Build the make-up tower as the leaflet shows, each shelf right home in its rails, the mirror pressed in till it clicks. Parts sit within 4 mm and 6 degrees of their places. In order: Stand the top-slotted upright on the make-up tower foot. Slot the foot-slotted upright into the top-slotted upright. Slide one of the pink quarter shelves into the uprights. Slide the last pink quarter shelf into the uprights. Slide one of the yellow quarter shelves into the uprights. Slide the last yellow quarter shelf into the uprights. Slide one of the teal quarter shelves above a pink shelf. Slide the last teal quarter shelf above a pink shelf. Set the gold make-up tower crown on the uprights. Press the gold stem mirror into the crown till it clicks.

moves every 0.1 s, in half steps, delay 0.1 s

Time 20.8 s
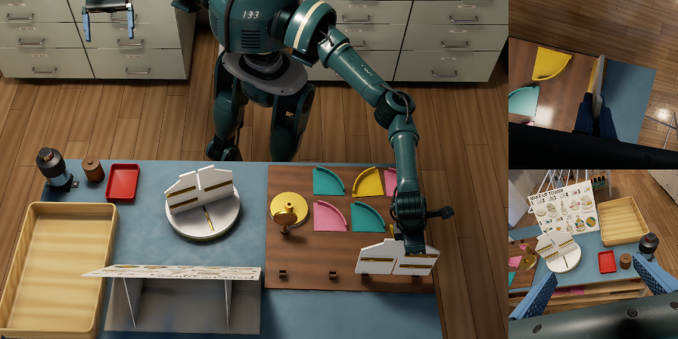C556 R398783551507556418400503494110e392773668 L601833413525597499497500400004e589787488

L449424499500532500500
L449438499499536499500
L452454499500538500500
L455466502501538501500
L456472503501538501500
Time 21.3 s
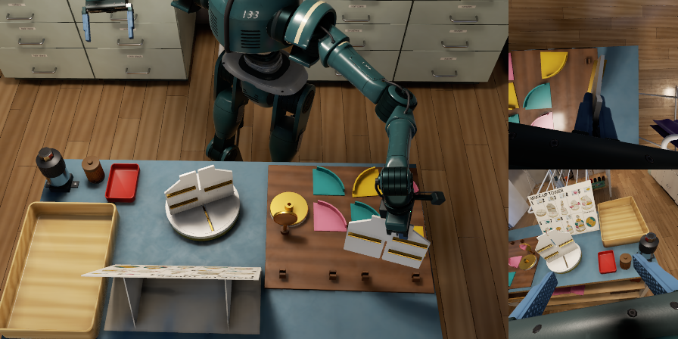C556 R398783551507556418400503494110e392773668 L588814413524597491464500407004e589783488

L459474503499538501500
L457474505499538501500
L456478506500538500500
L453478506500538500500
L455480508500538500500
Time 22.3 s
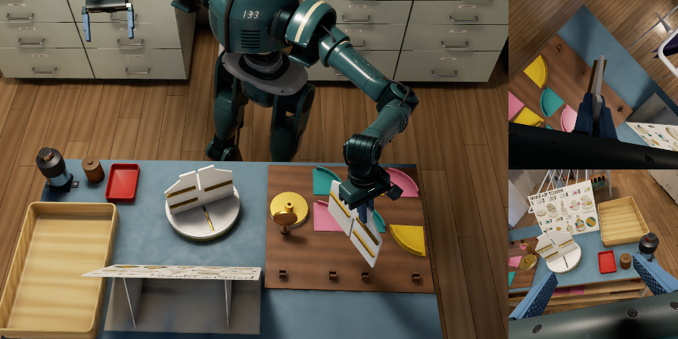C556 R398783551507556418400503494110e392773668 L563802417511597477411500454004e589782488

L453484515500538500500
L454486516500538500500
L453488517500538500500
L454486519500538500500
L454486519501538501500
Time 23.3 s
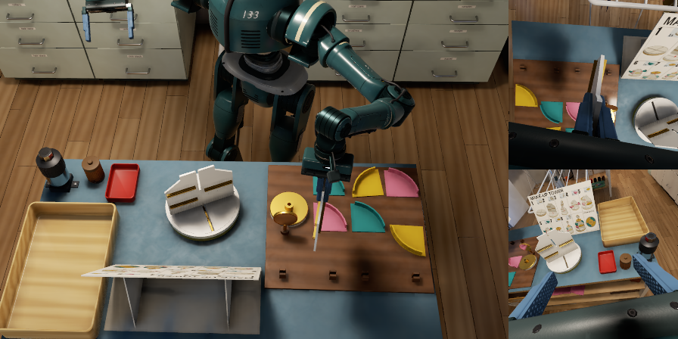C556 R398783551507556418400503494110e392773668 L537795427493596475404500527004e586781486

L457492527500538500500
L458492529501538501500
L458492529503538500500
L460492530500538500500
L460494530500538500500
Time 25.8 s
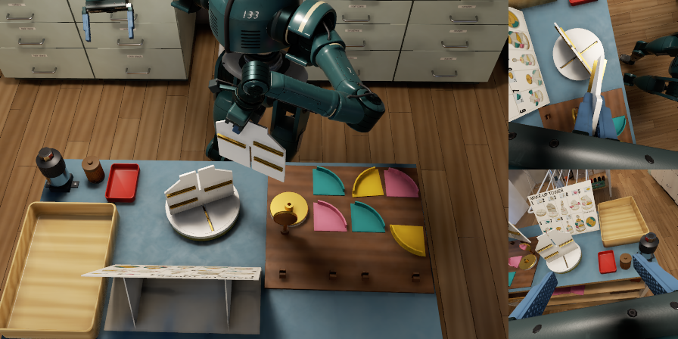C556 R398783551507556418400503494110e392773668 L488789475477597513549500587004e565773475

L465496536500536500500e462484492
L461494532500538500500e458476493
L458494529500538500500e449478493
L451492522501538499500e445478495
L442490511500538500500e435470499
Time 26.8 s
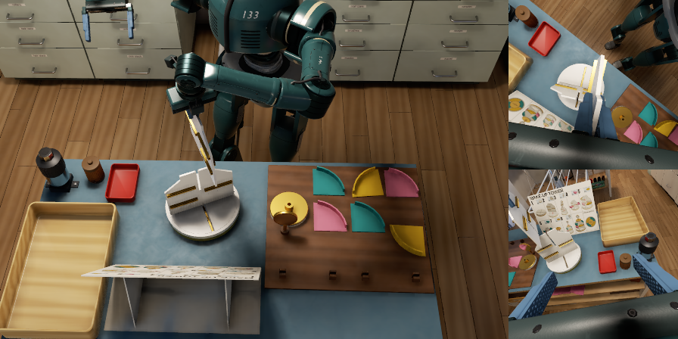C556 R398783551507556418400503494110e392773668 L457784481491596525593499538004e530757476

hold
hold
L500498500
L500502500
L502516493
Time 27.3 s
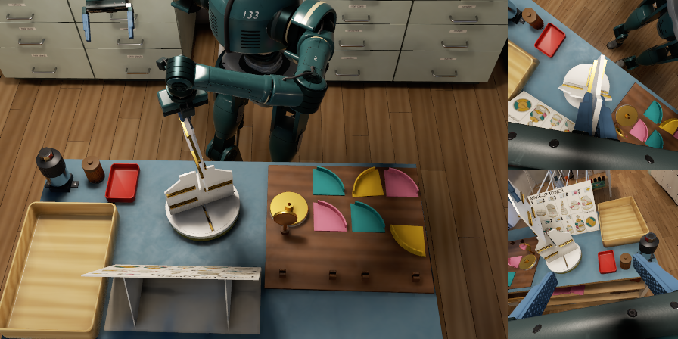C556 R398783551507556418400503494110e392774668 L455783479491597524593500537004e529757476

L503530486
L502532487501502501500
L502526493
L501522499499500501500
L500524500
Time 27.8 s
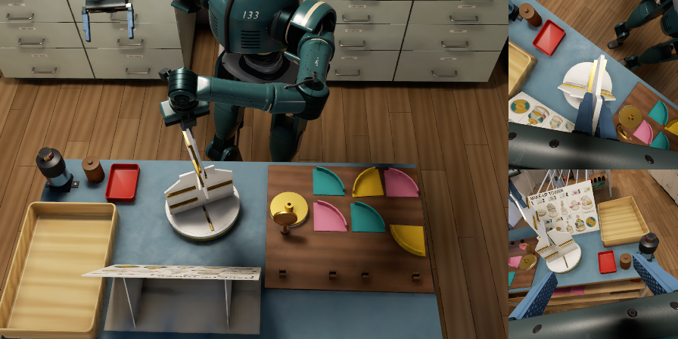C556 R398783551507556418400503494110e392774668 L455791477490596524593501537004e531761475

L499540501
L500558503
L500574503
L500580503
L498570504
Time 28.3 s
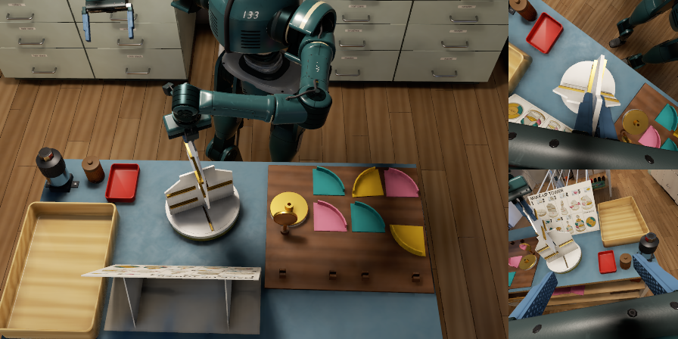C556 R398783551507556418400503494110e392774668 L455806478490596524593501537004e533767473

L499554501
L499550501
L500554503e503520497
L498566504e504520499
L498578504
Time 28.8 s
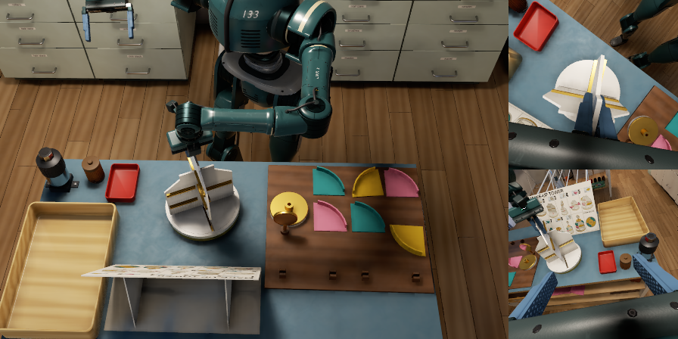C556 R398783551507556417400503494110e392773668 L455824478490597524593501537004e535776472

L500566503
L499544501
L500532503
L500528503
L499526501
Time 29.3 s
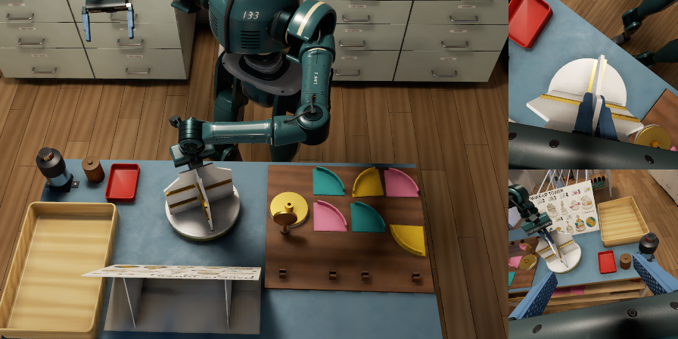C556 R398783551507556418400503494110e392774668 L455838479490597524593500537004e535782472

L499524501
L499514501
L500504500501500501500
hold
hold
L499502501501500501515
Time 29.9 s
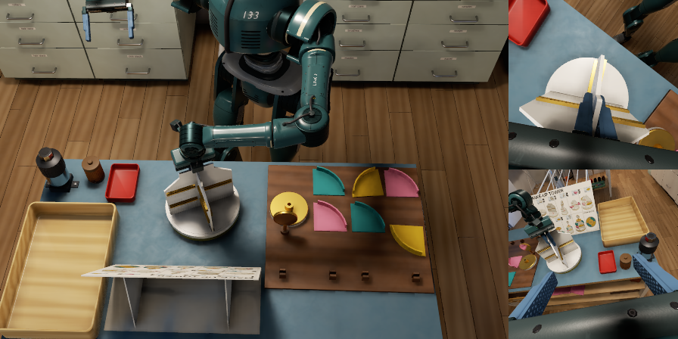C556 R398783551507556418400503494110e392774668 L455841479490597524593500537004e534783472

hold
L500502500
hold
hold
hold
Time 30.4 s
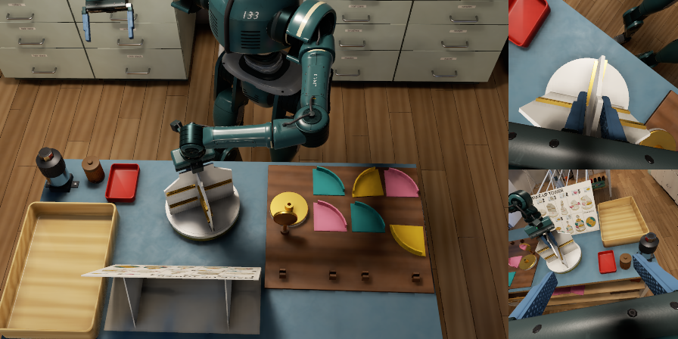C556 R398783551507556418400503494110e392774668 L455841479490596524593501537019e535784472

L500474500
L500448500
L506430500
L517424498499498501500
L544436497498494504500
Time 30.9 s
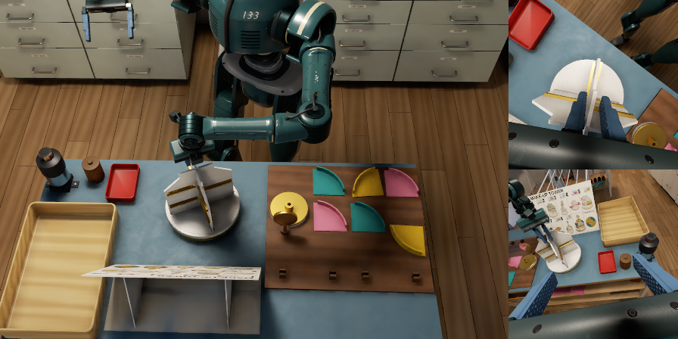C556 R398783551507556418400503494110e392774668 L455829479489596524593501537019e535779472

L572456497497492508510
L593482499497488511500
L602504499498482510500
L605518502500480508500e624508534
L602524505500480508500
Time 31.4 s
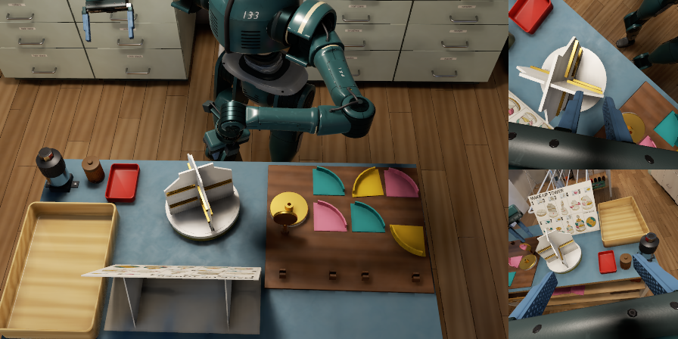C556 R398783551507556417400503494110e392773668 L481823479477595519586511550029e568777476

L603528506500480511500
L602532508500480511500
L600532509501480510500
L600530512504480510500
L602532513504482507500
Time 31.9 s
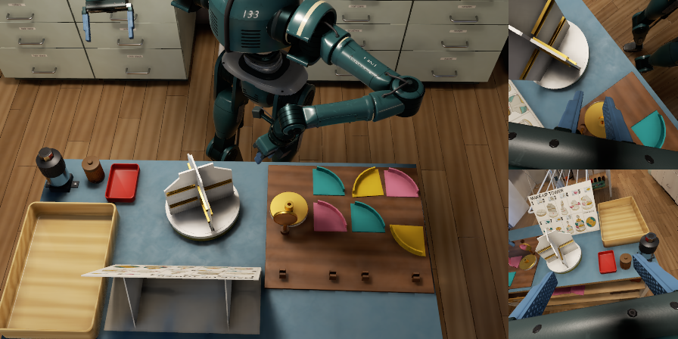C556 R398783551507556418400503494110e392773669 L507831481465593513574519564029e594780493

L602532513506482503500
L600532515507482499500e559494599
L601534516509482497500e547498599
L603534518509482497500
L604534519509482497500
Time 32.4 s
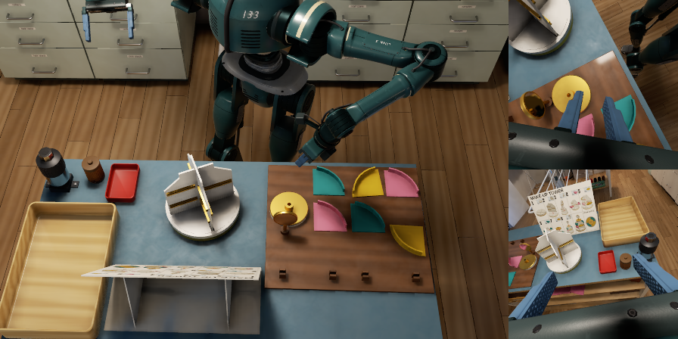C556 R398783551507556418400503494110e392773668 L535840485461591512561516577029e614778521

L603534521507482496500
L601532519507482496500
L603534521509482497500
L601534522509484497500e503496561
L603534521507484496500e500500552
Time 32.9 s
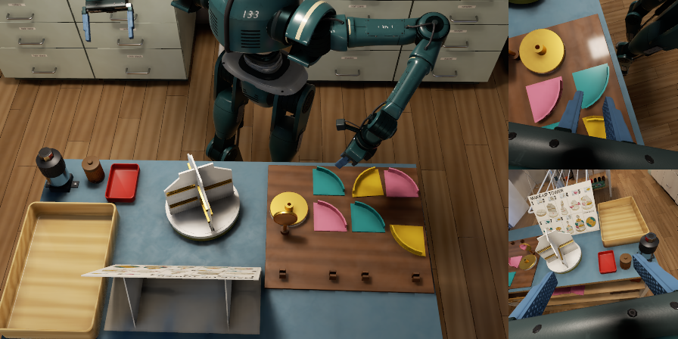C556 R398783551507556418400503494110e392773668 L564849491461591512547509588029e618774545

L604534522507482496500e498500544
L603534523509482497500
L601532525509484497500
L600532523506488497500
L599532522503490497500
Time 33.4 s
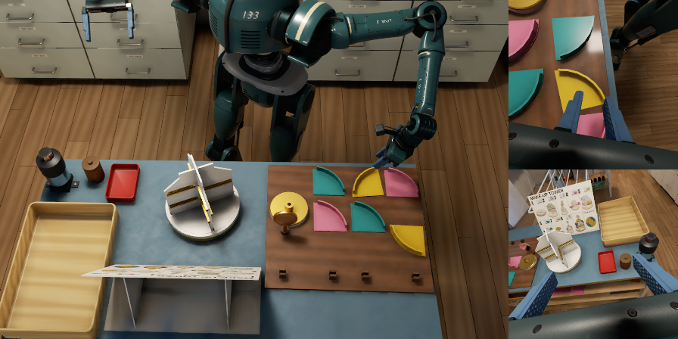C556 R398783551507556418400503494110e392774668 L593858498461591512533501594029e618774557

L579526516e500516511
L558520514501498499500
L532512508
hold
hold
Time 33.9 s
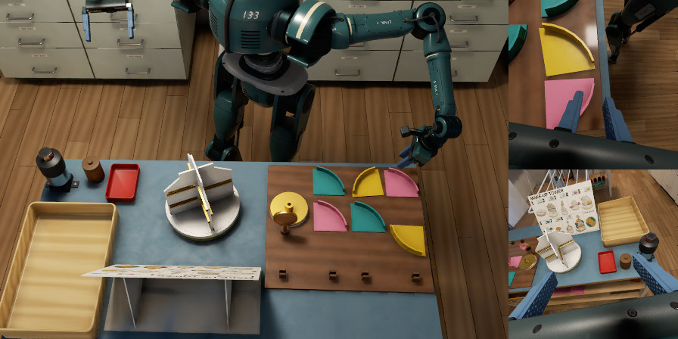C556 R398783551507556418400503494110e392774668 L609864501461591512529500596029e618777559

hold
L493526501499500499490
L487552504
L484556504
L484550504
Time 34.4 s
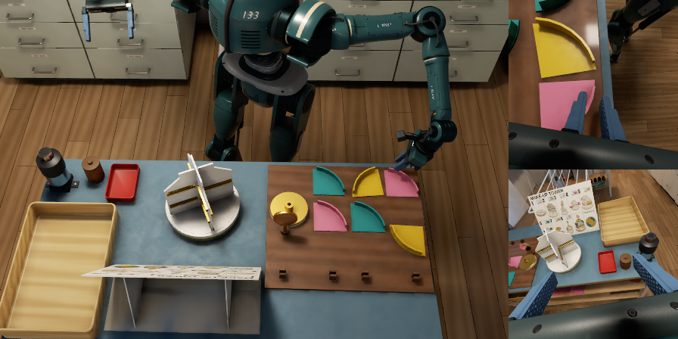C556 R398783551507556418400503494110e392774668 L607871502461591512529500596019e618779557

L487538504
L491524503
L496512501
hold
hold
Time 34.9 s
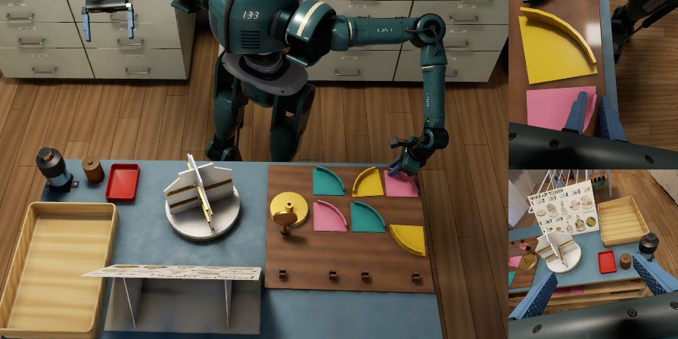C556 R398783551507556418400503494110e392774668 L605879503461592512529500596019e619782555

L500500500501500499480
hold
hold
hold
hold
hold
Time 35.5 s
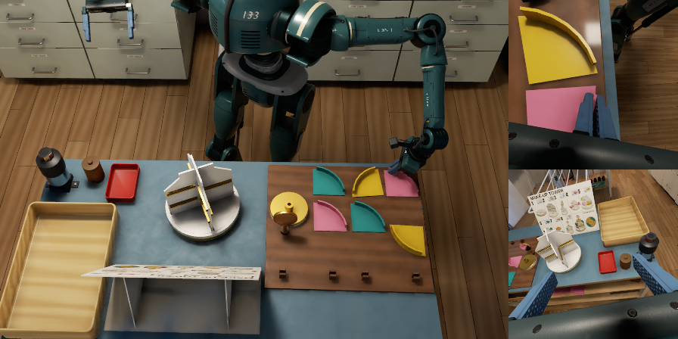C556 R398783551507556418400503494110e392774668 L605879503462592512529500596003e619782554

hold
hold
L499486499e500498508
Re501496501 L490472496e498492513
L463464491
L435460479
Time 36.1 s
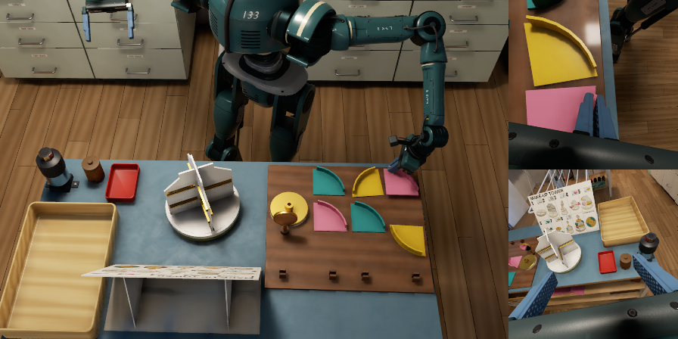C556 R398783551507556417400503494110e392774668 L603874502462592512529500596003e619781556

L417460474500498500500
L407456473501496501500
L404454475501494501500e500494483
L406456477500492500500
L404456478499492501500
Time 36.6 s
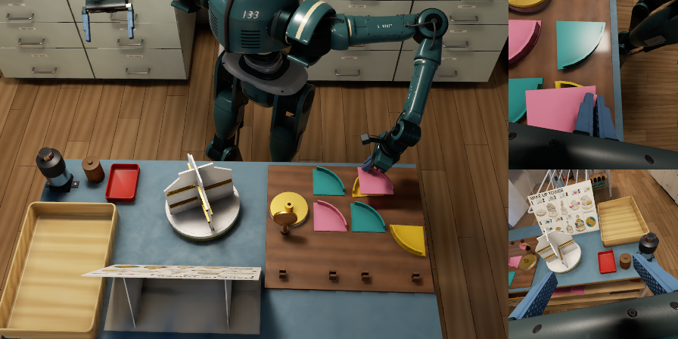C556 R398783551507556418400503494110e392774668 L576861494462592511525499597003e619776551

L406456480500492503500
L404456481501492501500
L403456485500492500500
L404456487500492500500e495512449
L404456489501492501500
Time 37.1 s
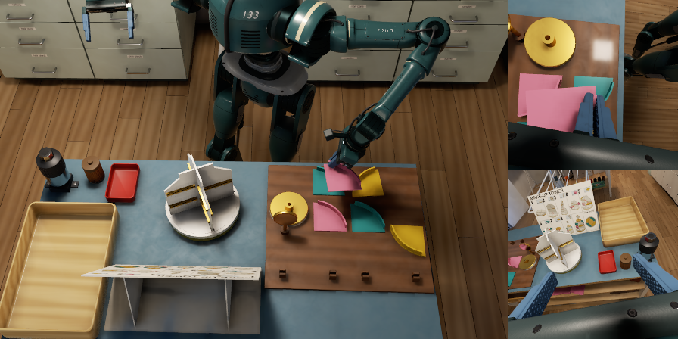C556 R398783551507556418400503494110e392774668 L549849489461592508518499598003e618775538

L404456492501492501500
L402458496500492500500
L400456499500492500500
L402458502500492500500
L401458506500490500500
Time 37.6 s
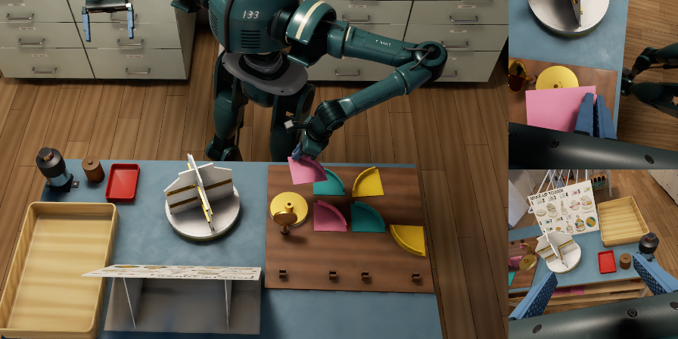C556 R398783551507556418400503494110e392773668 L524838488461592506511498599003e613778521

L404460512499490501500
L402462519499492501500
L403466523501492501500
L403472532501492501500e409498408
L404480539500492500500e396494414
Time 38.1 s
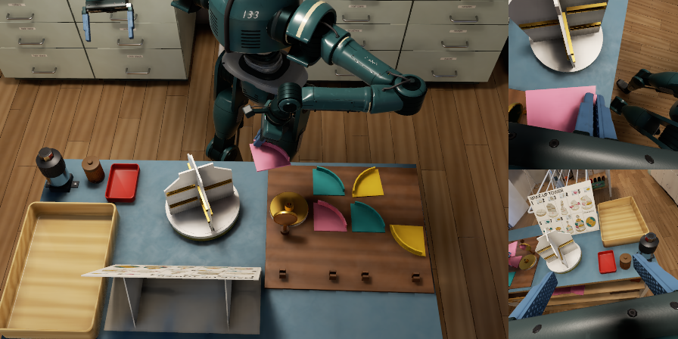C556 R398783551507556418400503494110e392773668 L494827494460592503503498600003e591780489

L408492549500492500500e387496425
L414508555500490500500e383500435
Re500500500 L422534555499490501500e385512452
L432558548500492503500e396530469
L444578531501494501500e421546481
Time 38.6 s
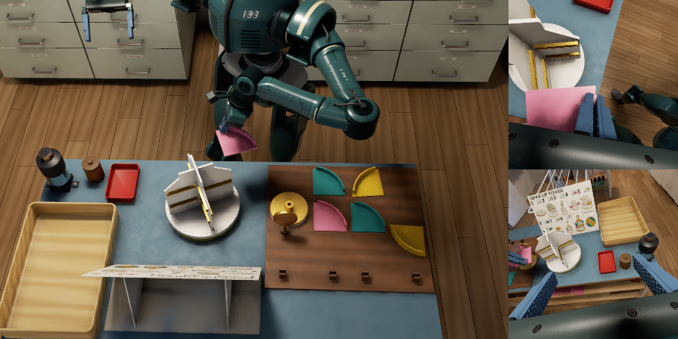C556 R398783551507556418400503494110e392773668 L471833508460592499495499600003e559783474

L455592510501494501500e444552493
L461598491501494501500e462552501
L465592478500494500500
L474576475
L484554477
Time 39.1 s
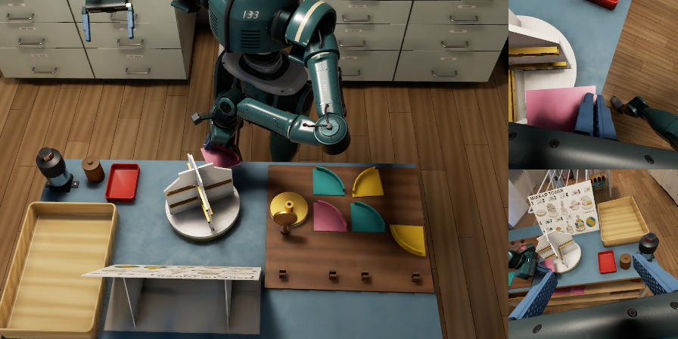C556 R398783551507556418400503494110e392773668 L460857506460592498490498599003e547796473

L493528484
L499508493
L501502499
hold
L500500497
L495500483
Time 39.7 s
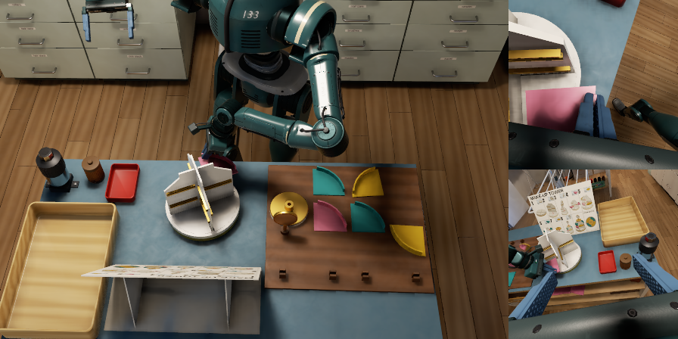C556 R398783551507556418400503494110e392773668 L459861504460592497490498599003e547797474

L488498467
L485498464
L489500471
L491500479
L492498483
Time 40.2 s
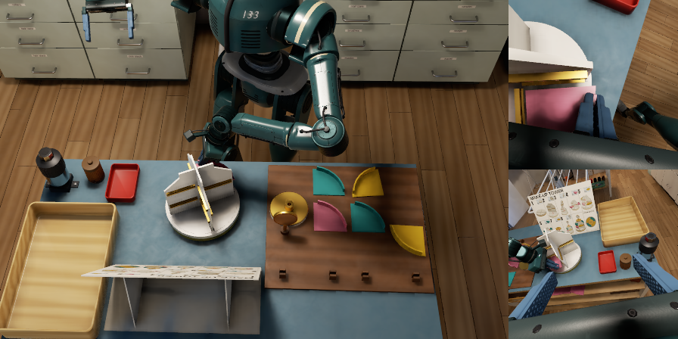C556 R398783551507556418400503494110e392773668 L456861497460592498490498599003e547796474

L492500483
L493500484
L496498490
hold
hold
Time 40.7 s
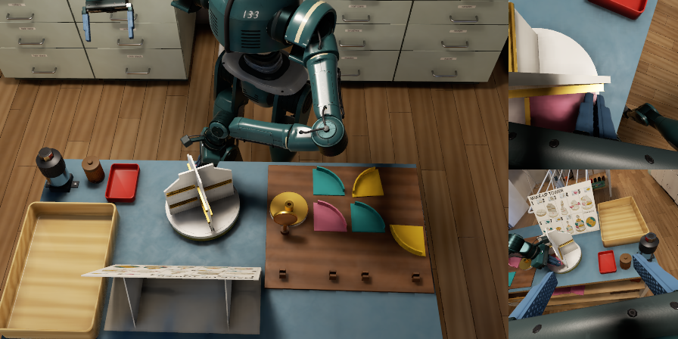C556 R398783551507556418400503494110e392773668 L455861494460592498490498599003e547796473

L497500497499500501514
hold
hold
hold
L501500501
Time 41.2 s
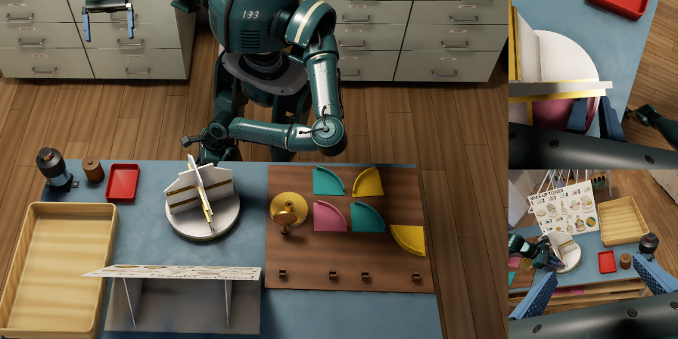C556 R398783551507556418400503494110e392773668 L454861493460592498490498600017e547796473

hold
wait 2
L501478501e497482497
L507456502
L528446503500494494500
L551444510500486489500
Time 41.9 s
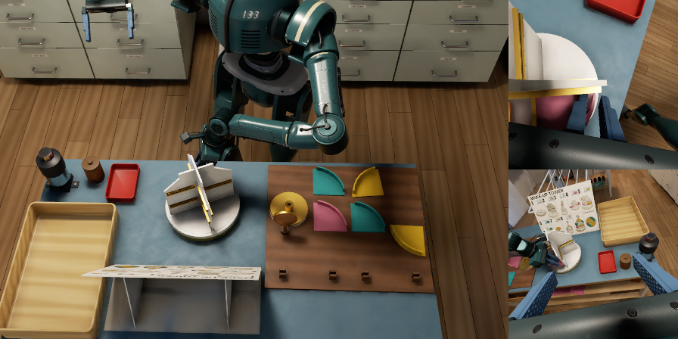C556 R398783551507556418400503494110e392773668 L455856494460591497490498599017e547793473

L562450507500476486500
L565460501500470483513
L564470497502466484500
L561478494502464484500
L561484491500464486500
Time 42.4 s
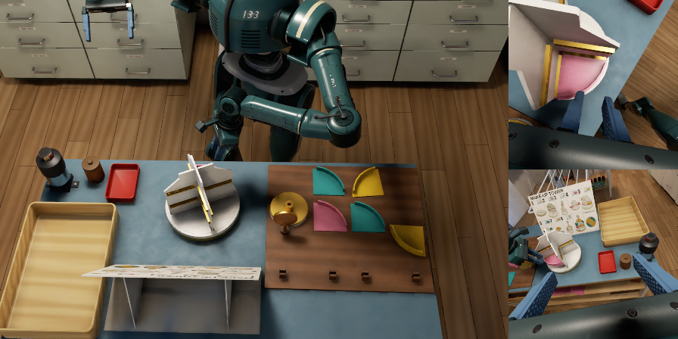C556 R398783551507556418400503494110e392773668 L473843495474596490464500593030e557785473

L562486490499464487500e531482506
L563490487499464487500e530482508
L563494484497464489500
L563498482495464489500
L561500480495466489500
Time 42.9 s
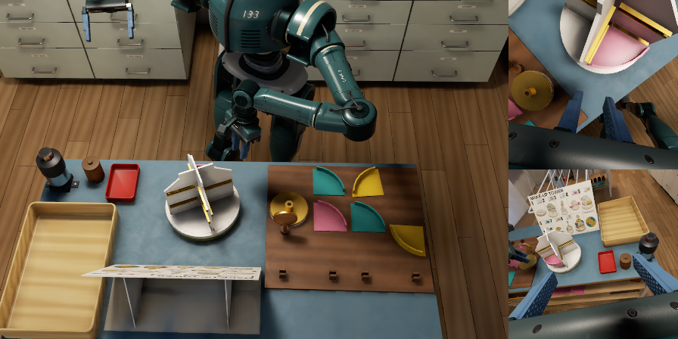C556 R398783551507556418400503494110e392773668 L490840491490598482435507575030e567781476

L560502479495464489500
L560506479493464490500
L561508477492464491500
L560510476490466493500
L557512476487466493500
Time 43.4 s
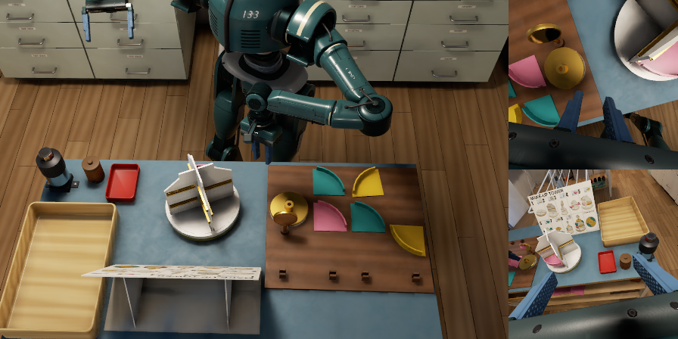C556 R398783551507556418400503494110e392773668 L507841485506597475414518548030e577782480

L557514476489464494500
L557518476490464498500
L557520473491466503500
L556520474493466507500
L554522476493464510500
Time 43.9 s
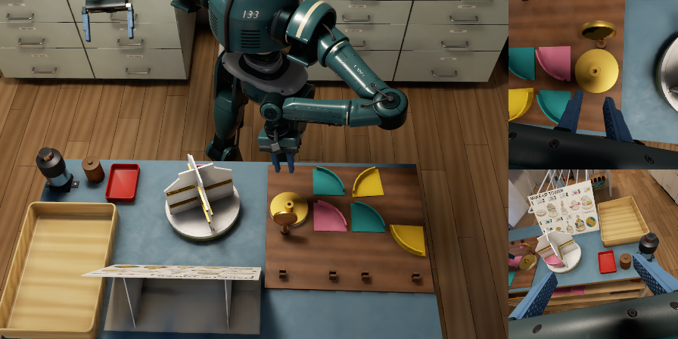C556 R398783551507556418400503494110e392773668 L523846478517594470404522515030e589783488

L553524477494466511500
L554524476494466511500
L554524476494466511500
L550526477494466511500
L551526478493466510500
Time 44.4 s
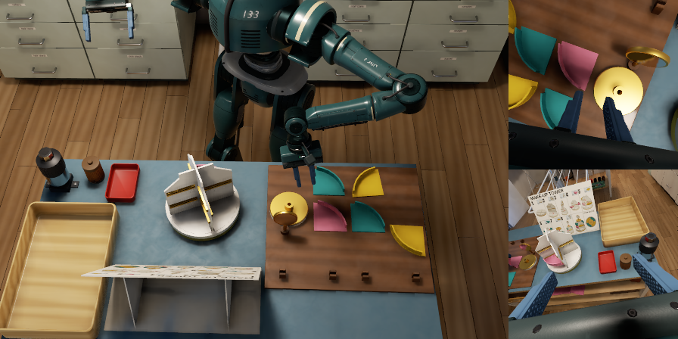C556 R398783551507556418400503494110e392773668 L537852472517594471402513485030e600782498

L556528480493466510500
L566532479494468511500
L571536479496472510500e532492547
Re500500500 L563530484497482506500e526494539
L547522491499490501500e519494529
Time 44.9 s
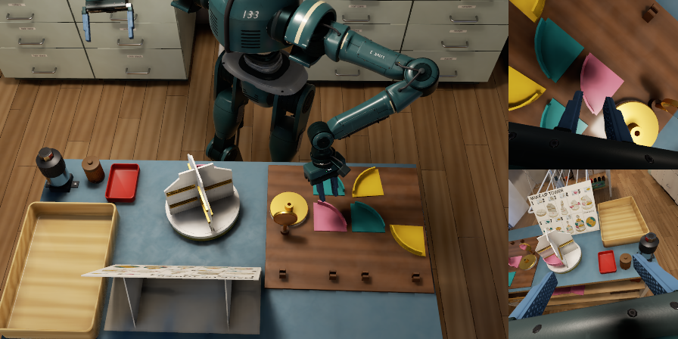C556 R398783551507556418400503494110e392774668 L556862466517594471412501453030e609780512

L527510496499496501500
L508504500
hold
hold
hold
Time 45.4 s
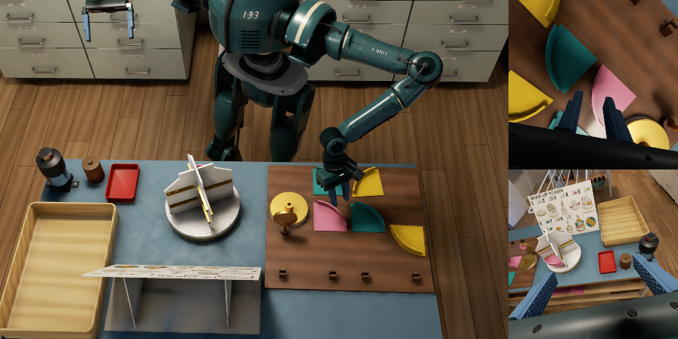C556 R398783551507556418400503494110e392773668 L561864465517594470413500451030e610779514

hold
L503526492500500500490
L505552485
L506560483
L507552485
L506538489
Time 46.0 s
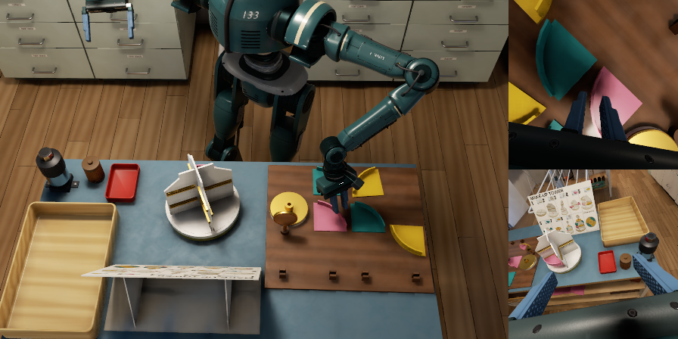C556 R398783551507556418400503494110e392773668 L562874462517594470413500451020e607781508

L504526493
L503514494
L501504499
hold
L500502500500500500480
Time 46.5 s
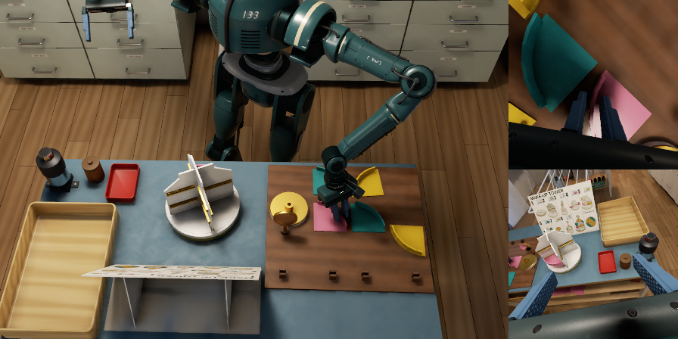C556 R398783551507556418400503494110e392773668 L563879460517594470413500451020e606782506

hold
hold
hold
hold
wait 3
L500472500
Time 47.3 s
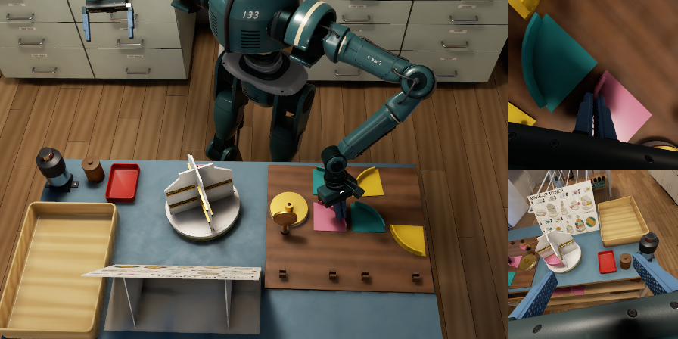C556 R398783551507556418400503494110e392773668 L563879460517594470413500451004e606782506

L499440499500502500500
L493414498500510500500
L483402500500518500500
L470406498500526500500e516496529
L460414496500532500500e508504517
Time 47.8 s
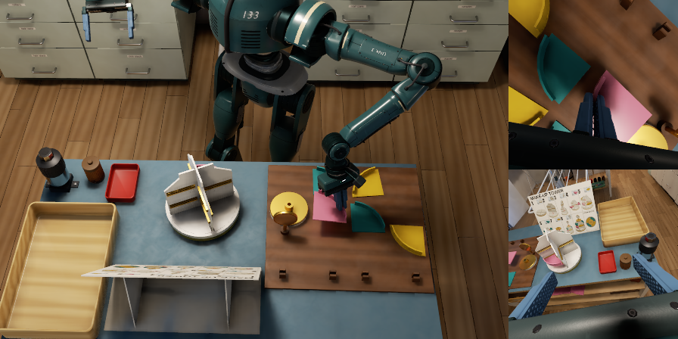C556 R398783551507556418400503494110e392773668 L561861460514594469410500457004e610778514

L452430493499536499500
L446444493499538499500
L438454490500538500500
L437462489500536500500
L435466487500536500500
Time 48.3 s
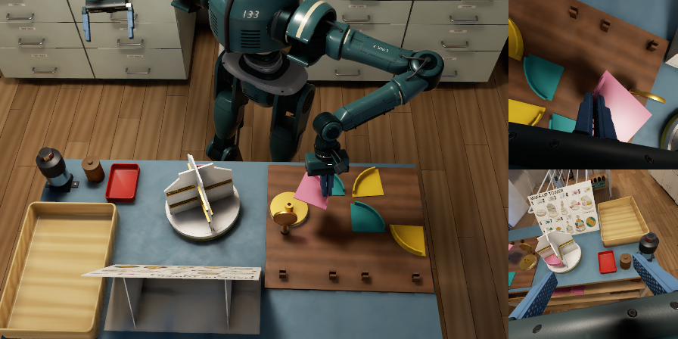C556 R398783551507556418400503494110e392773669 L547843459504594465400500490004e610779513

L431468486500536500500
L430470484500536500500
L430472484500536500500
L431474483499536501500
L430474484499536501500
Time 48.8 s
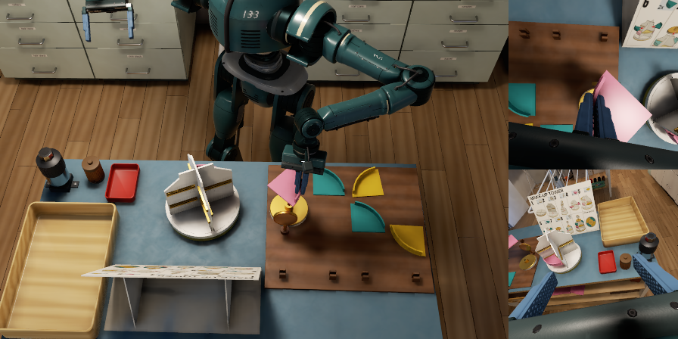C556 R398783551507556418400503494110e392773669 L528834455492594466403501525004e602780500

L428474483500536500500
L430474482500536500500
L431476480499538501500
L431478480499536501500
Re500500500 L430476482500536500500e447490462
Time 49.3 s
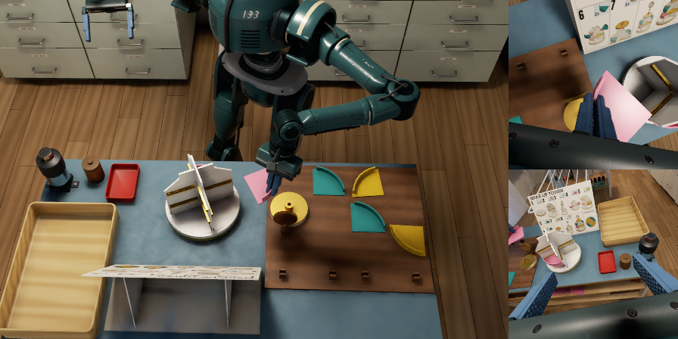C556 R398783551507556418400503494110e392773669 L506826449479594472420501560004e587780487

L430476482500536500500e448486466
L431478480499536501500
L431480480499538499500
L431480480499536499500
L430482479500536500500
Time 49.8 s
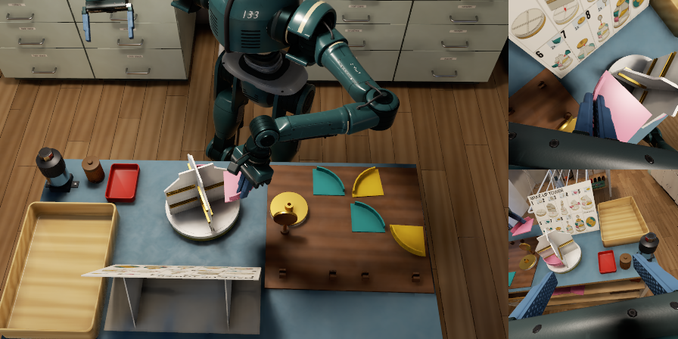C556 R398783551507556418400503494110e392773668 L486820444471594480447501585004e571777477

L431484480500536500500
L430484482499536501500
L430488482499536501500
L430492482500536500500
L430498482500536500500
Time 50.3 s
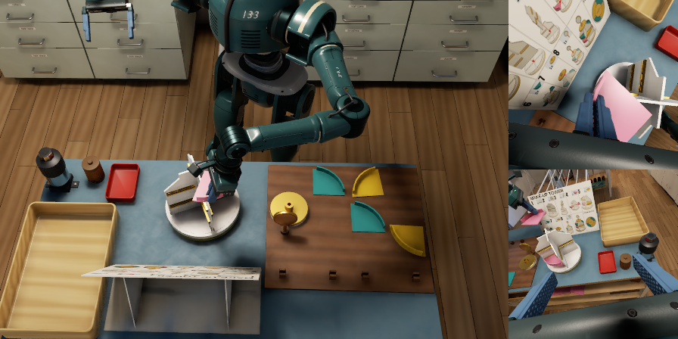C556 R398783551507556418400503494110e392773668 L467816438466594492479501598004e551776472

L428506483499538501500
L431518486499536501500
L434528489500536500500
L442540492500536500500
L452552499499536501500
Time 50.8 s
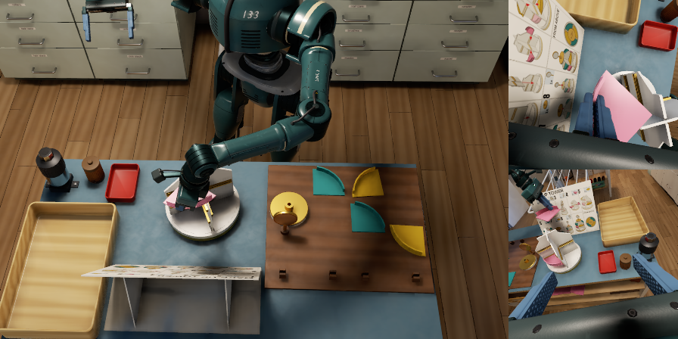C556 R398783551506556418400503494110e392773668 L448821434466594505515501599004e527779473

L463562505497536500500
L472568508499538499500
L479576512500538500500
L485584517500536500500
L492592521500530500500
